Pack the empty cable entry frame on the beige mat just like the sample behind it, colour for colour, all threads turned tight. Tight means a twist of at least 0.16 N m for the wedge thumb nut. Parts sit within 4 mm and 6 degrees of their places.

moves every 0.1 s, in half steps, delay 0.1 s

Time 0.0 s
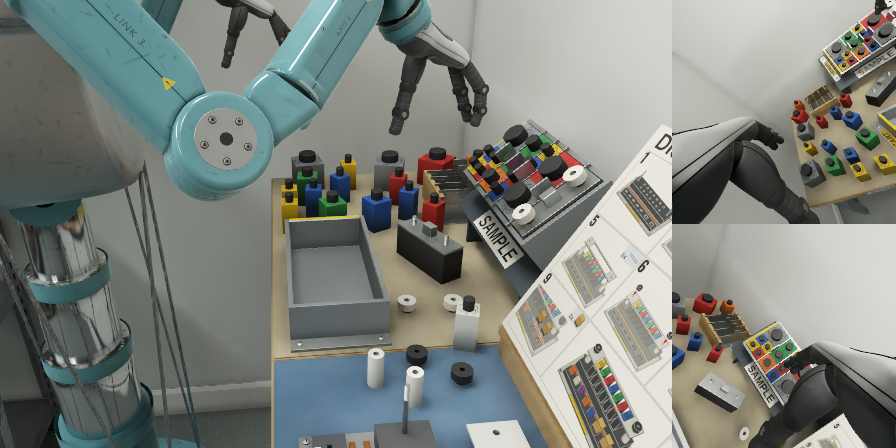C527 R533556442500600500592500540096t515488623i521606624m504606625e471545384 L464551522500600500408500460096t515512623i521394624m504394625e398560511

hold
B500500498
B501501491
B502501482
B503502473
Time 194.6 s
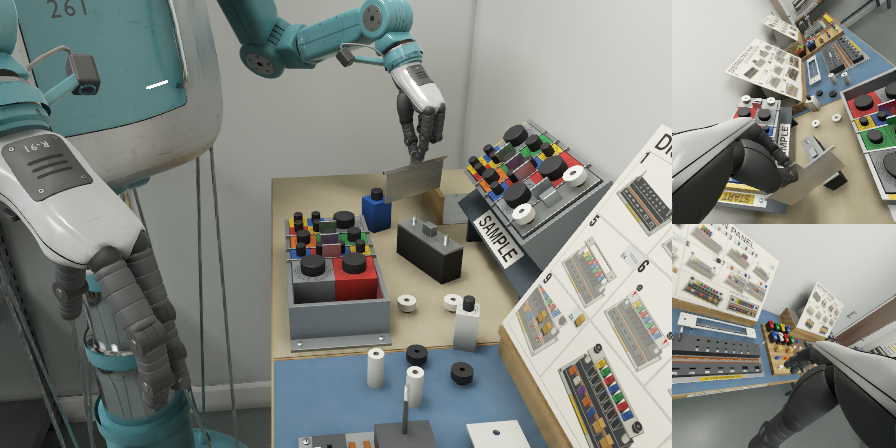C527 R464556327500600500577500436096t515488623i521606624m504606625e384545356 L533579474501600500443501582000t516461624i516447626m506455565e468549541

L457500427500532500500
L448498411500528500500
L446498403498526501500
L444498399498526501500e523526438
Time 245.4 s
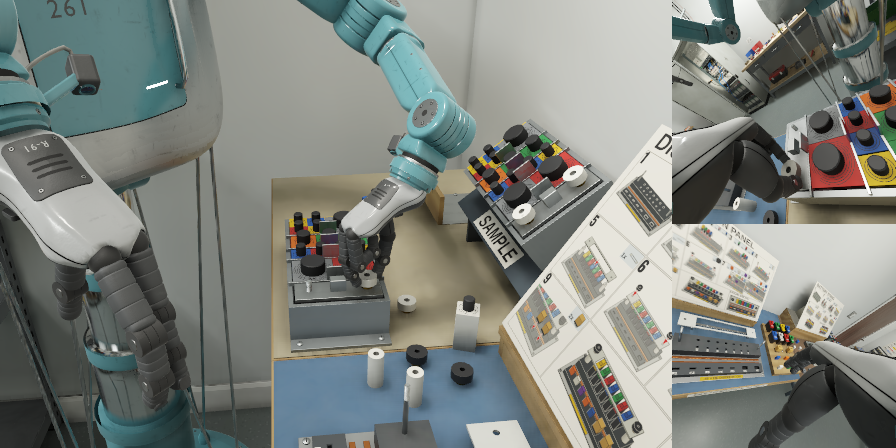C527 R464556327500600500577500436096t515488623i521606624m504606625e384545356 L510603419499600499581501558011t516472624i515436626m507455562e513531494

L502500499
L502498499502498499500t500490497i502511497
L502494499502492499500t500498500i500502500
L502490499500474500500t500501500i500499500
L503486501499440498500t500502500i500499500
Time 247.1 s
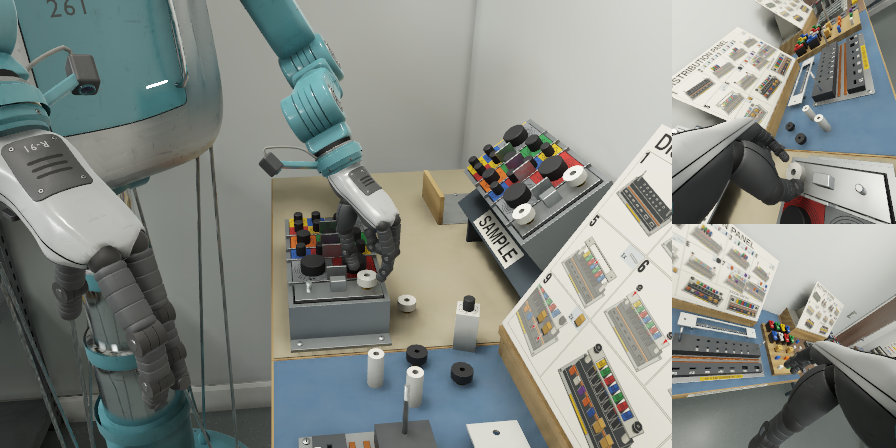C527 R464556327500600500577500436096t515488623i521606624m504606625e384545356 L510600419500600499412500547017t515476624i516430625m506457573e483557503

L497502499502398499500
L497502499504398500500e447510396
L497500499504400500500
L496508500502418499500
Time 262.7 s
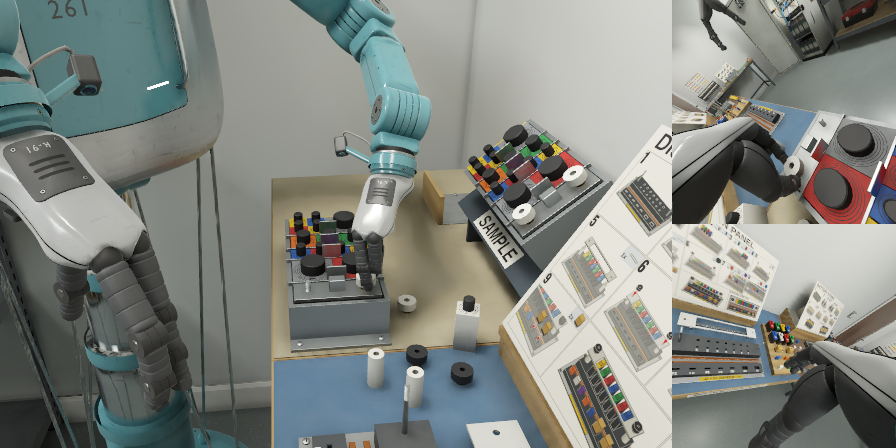C527 R464556327500600500577500436096t515488623i521606624m504606625e384545356 L511603419501600499529500596009t515470624i515436625m507455563e510534509

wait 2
Lt498489497i502512496
Lt499496499i501504499
Lt500501500i500499500
Lt499501500i500499500
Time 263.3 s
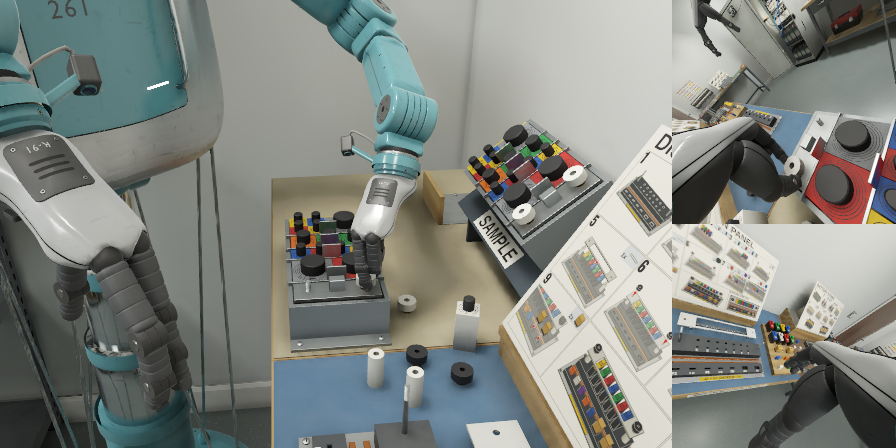C527 R464556327500600500577500436096t515488623i521606624m504606625e384545356 L511603419500600499533501594010t516471624i515436625m507455563e510534508

Lt499502500i500498500
L496500501t500501500i500498500
Lt501502500i500497500
Li500498500
hold
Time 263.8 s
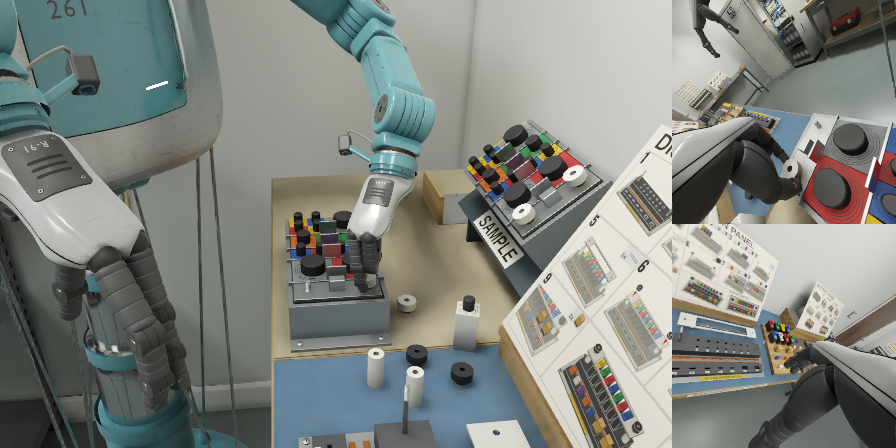C527 R464556327500600500577500436096t515488623i521606624m504606625e384545356 L510603419500600500534500594016t515474624i515432625m507455563e510534508

Lm500501503
L501496502t500501500i500499500m500501506
L505476502
L510458505500496500500t500501500m499500506
L521464511500484500500m499500505
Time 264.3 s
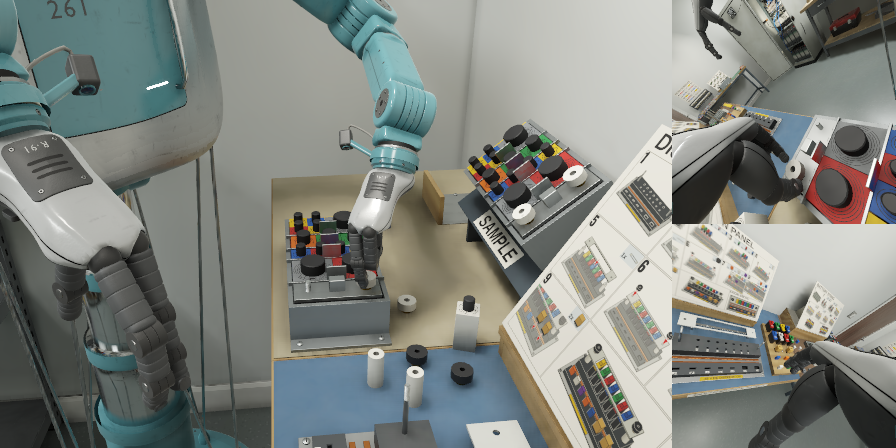C527 R464556327500600500577500436096t515488623i521606624m504606625e384545356 L511600420500600500533500594017t515475624i515431625m507456568e511533509

L530482516500472500500m500500505
L536494521500466500500
L536500521500464500500m500500502
L532504518500464500500
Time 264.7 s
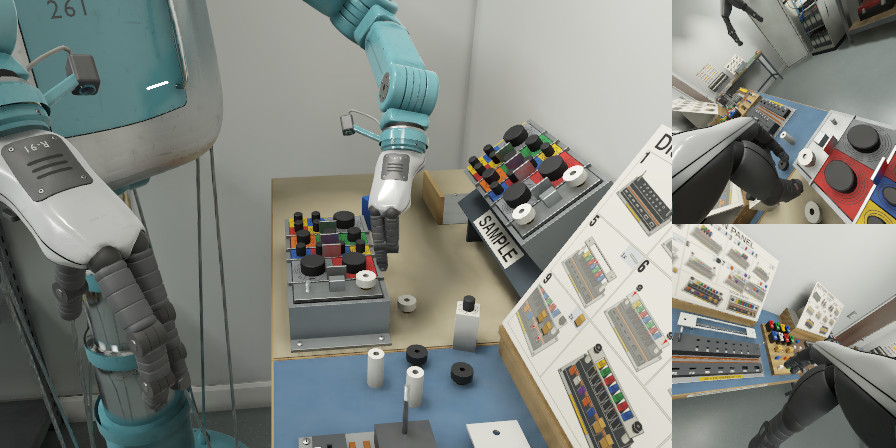C527 R464556327500600500577500436096t515488623i521606624m504606625e384545356 L518596424500600500511500599017t515476624i515430625m507456574e511530516

L529512514500466500500
L527532515500474500500
L528552517500482500500
L520560512
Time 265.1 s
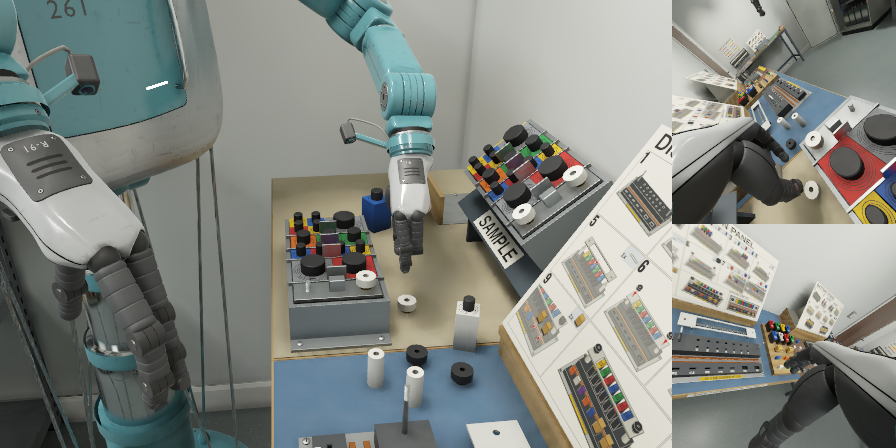C527 R464556327500600500577500436096t515488623i521606624m504606625e384545356 L524602427500600500491500600017t515476624i515430625m506456574e509533518

L510554505
L503534501
L500512500
hold
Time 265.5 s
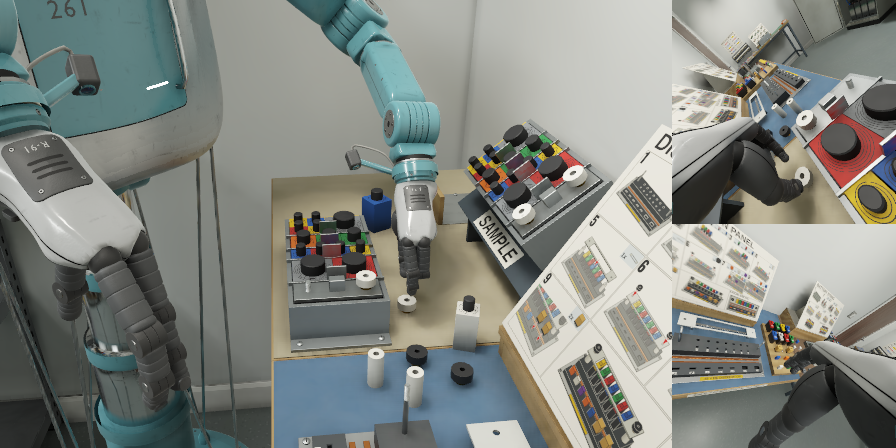C527 R464556327500600500577500436096t515488623i521606624m504606625e384545356 L525610428500600500490500600017t515476624i515430625m506456574e508535516

hold
hold
L500520500t500504500i500497500
L500538500
L500544500500498500500i500497500
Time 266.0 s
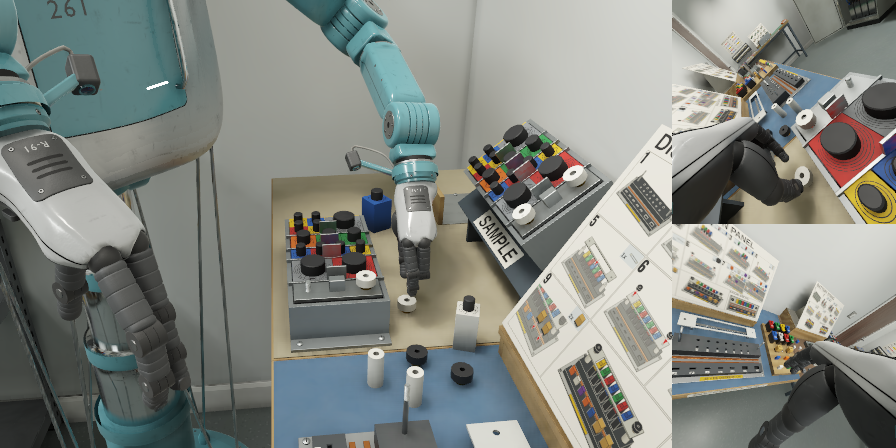C527 R464556327500600500577500436096t515488623i521606624m504606625e384545356 L525613428500600500490500599019t515477624i515429625m506456574e507537515

L500538500
L500522500
hold
hold
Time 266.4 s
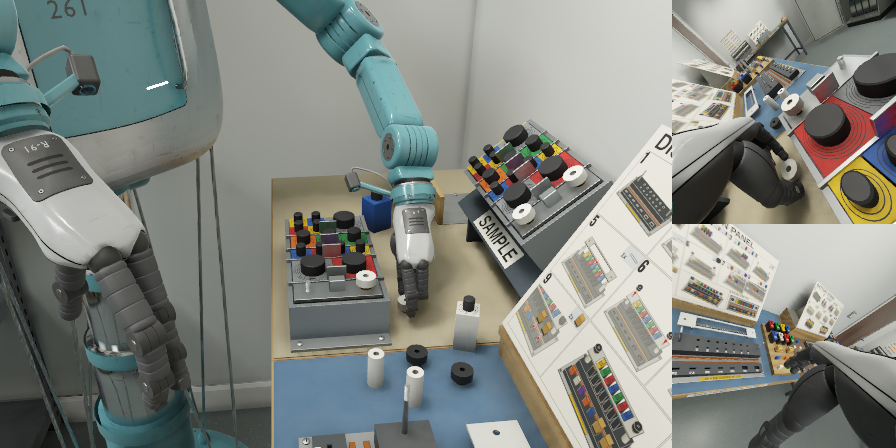C527 R464556327500600500577500436096t515488623i521606624m504606625e384545356 L525619428500600500489500599023t515479624i515427625m506456574e505539513

Lt500497500i500503500
Lt500495500i500505500
Lt500495500
Lt500496500i500505500
Lt500496500i500505500
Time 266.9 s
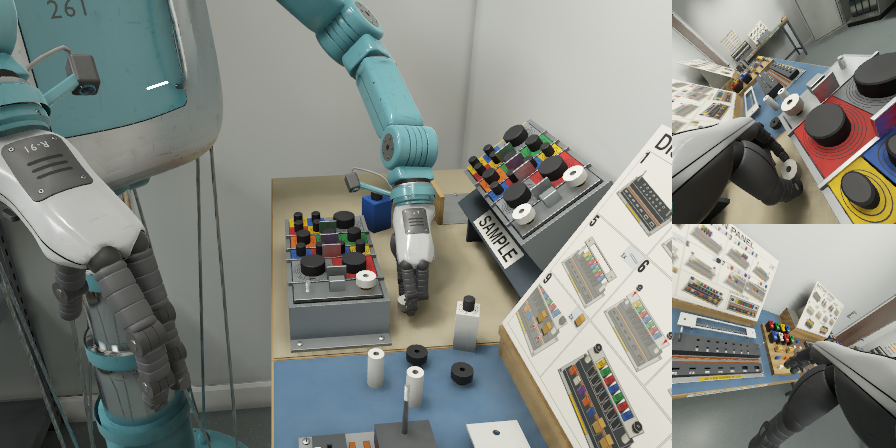C527 R464556327500600500577500436096t515488623i521606624m504606625e384545356 L526619428500600500489500599015t515474624i515432625m506456574e505539513

Li500505500
Lt500496500i500505500
Lt500498499i500503499
L500502500t500494498i501506498m500500498
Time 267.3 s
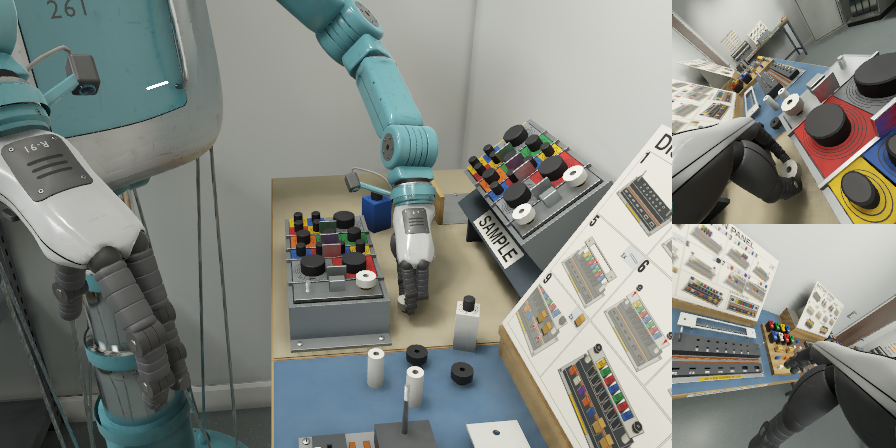C527 R464556327500600500577500436096t515488623i521606624m504606625e384545356 L526619428500600500489500599012t515473625i515434626m506456574e506539513

Lt501490497i502510497m500500497
L500496500
L498468501m500500497
L495436498m500500497
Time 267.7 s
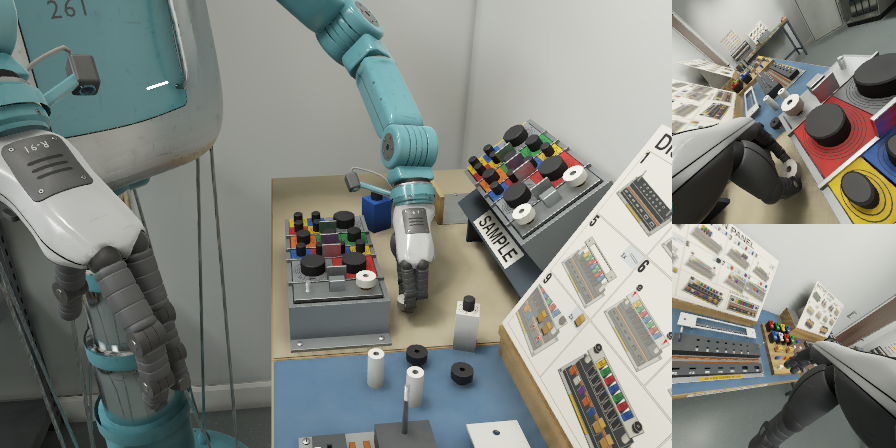C527 R464556327500600500577500436096t515488623i521606624m504606625e384545356 L525618428500600500489500599011t515472624i516435625m506456571e506539513

L483412494m500500497
L469404491502498499500m500500497
L460424490502486499500
L459452488500474500500m500500497
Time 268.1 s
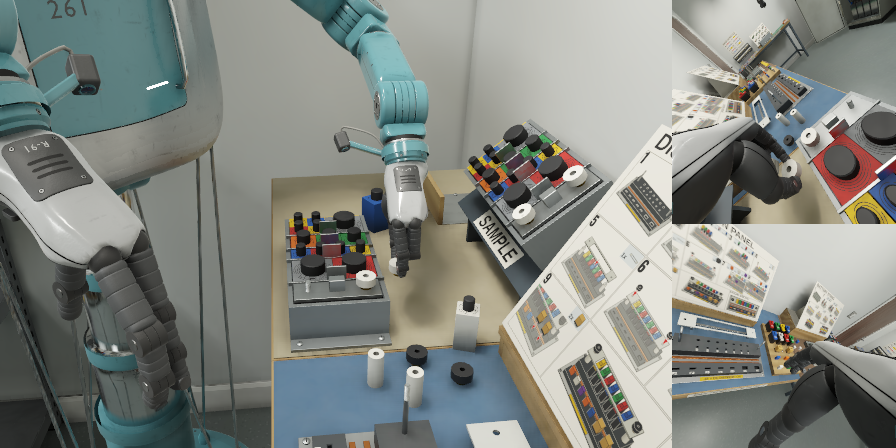C527 R464556327500600500577500436096t515488623i521606624m504606625e384545356 L521600426501600500488500599011t515472624i516435625m506456568e508534519

L459472488500466500500e481520501
L456482487501462502500m500500497e476530492
L452490486500460500500e467540487
L447496484500458500500e460548479
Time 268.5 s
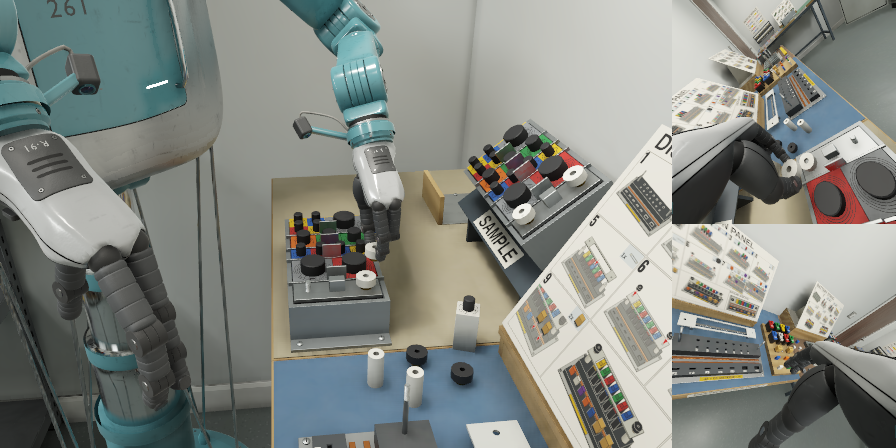C527 R464556327500600500577500436096t515488623i521606624m504606625e384545356 L512594424500600501463499593011t515472624i516435625m506456565e504537519

L444498483500458500500m500499498
L440500483500460500500
L437500481500460500500
L438500483500462500500
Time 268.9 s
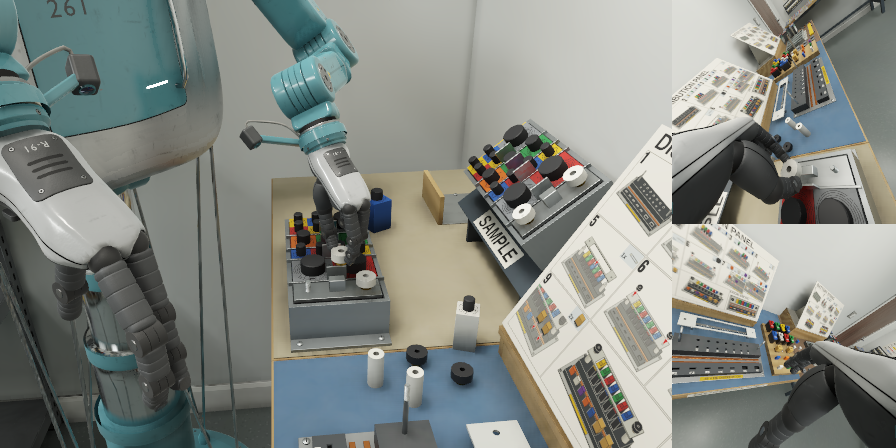C527 R464556327500600500577500436096t515488623i521606624m504606625e384545356 L500594420500600500438500578012t515472624i516435625m506455562e495548514

L450510487500470500500
L466520490502478499500
L483518496502488499500
hold
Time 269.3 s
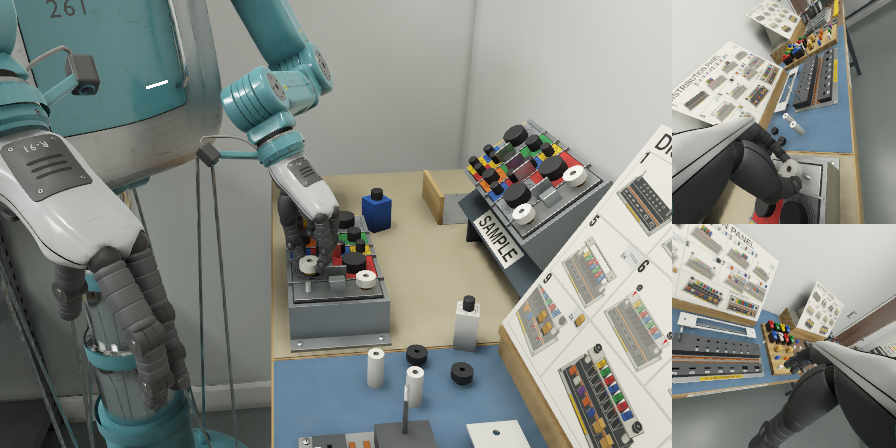C527 R464556327500600500577500436096t515488623i521606624m504606625e384545356 L490597418500600501423499563012t515472624i516435625m506455562e483556505

hold
L500500500
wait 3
L497506499
L497510499
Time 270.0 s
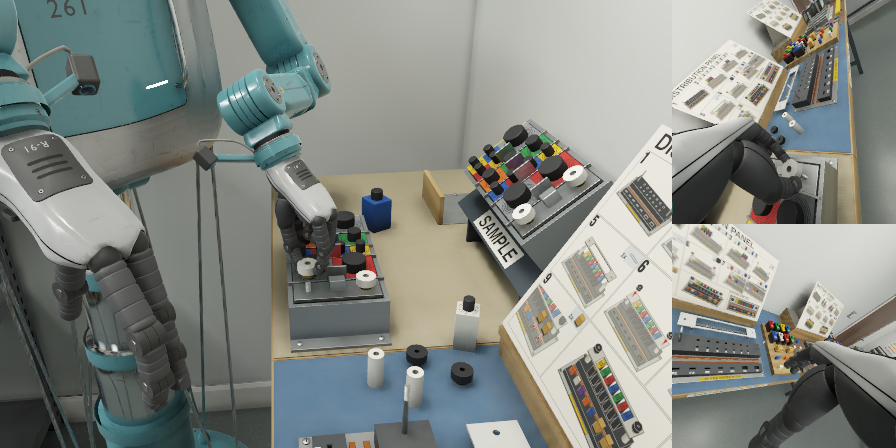C527 R464556327500600500577500436096t515488623i521606624m504606625e384545356 L490597418500600501423499563012t515472624i516435625m506455562e483556505

L497510499
L500508500
L500508500
L500508500
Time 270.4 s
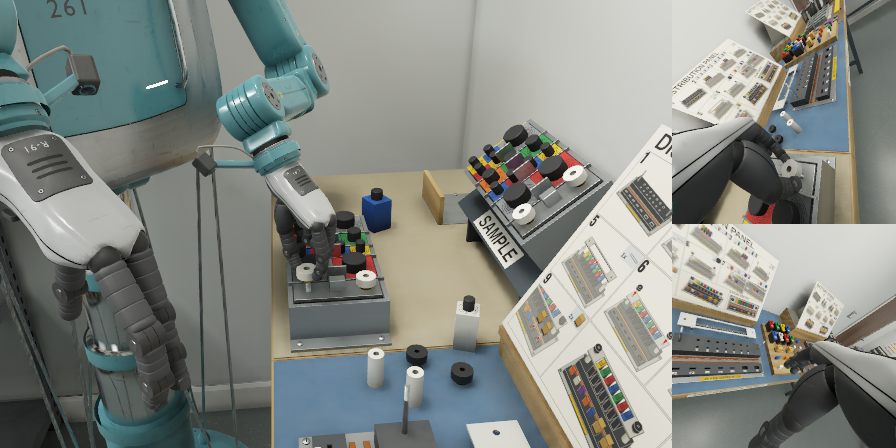C527 R464556327500600500577500436096t515488623i521606624m504606625e384545356 L490599418500600501423499563012t515472624i516435625m506455562e483557505

hold
L500502500
hold
hold
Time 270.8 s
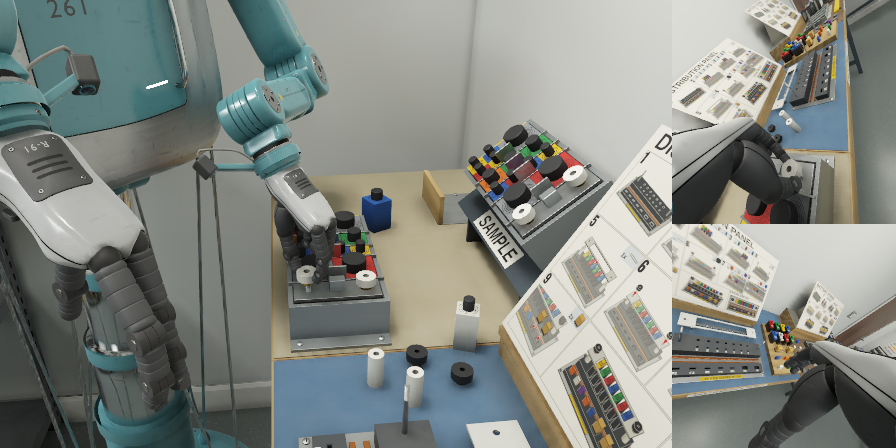C527 R464556327500600500577500436096t515488623i521606624m504606625e384545356 L490600417500600501423499563012t515472624i516435625m506455562e482557506

L501504502498500501500t502486497i501514496m500500501
L501508502t502485496i501515495
L500512500t502484496i502516495
L499510498
